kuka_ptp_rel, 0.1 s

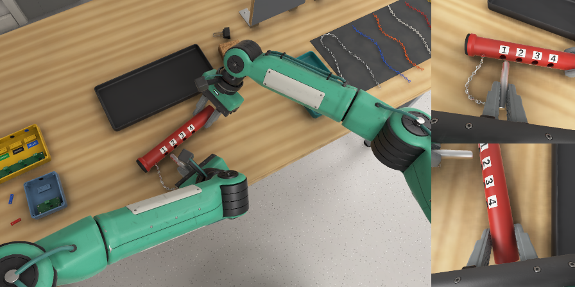R joints 81 7 -83 46 108 -73 99, 755 41 20, -8 52 -85, 92 37 13, 34. L joints 100 26 -117 112 -132 84 117, 628 131 41, 64 27 -72, 37 -93 -2, 11. Torso joints 574. Camera 328 166 852, 38 -14 -91, -35 -94 0

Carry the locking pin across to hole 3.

R: GRIP(0.1)
L: PTP_REL {A1 -0.51, A2 -1.54, A3 0.55, A4 -1.61, A5 0.37, A6 0.17, A7 -0.17}
L: GRIP(0.1)
